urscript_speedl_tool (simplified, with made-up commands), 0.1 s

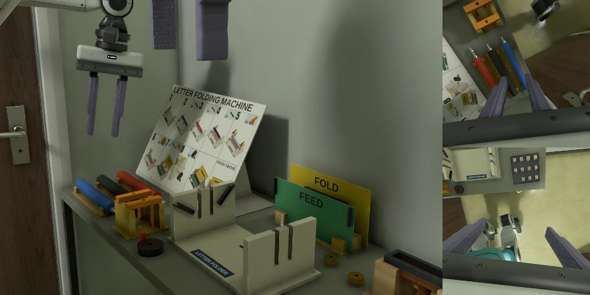R -34 24 454, 0 100 0, 38 0 -92, 128. L -247 232 982, -15 99 -8, -94 -17 -30, 38. Base. Camera 1140, 0 27 96, 100 0 0

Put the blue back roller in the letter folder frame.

right: speedl(in_tool([0.000, 0.000, 0.000, 0.00, 0.00, 0.00]), a=5)
right: rq_move(0)
left: speedl(in_tool([-0.011, -0.012, 0.096, -0.10, 0.08, -0.70]), a=5)
left: rq_move(178)
set_base([0.000, 0.000, 0.00])
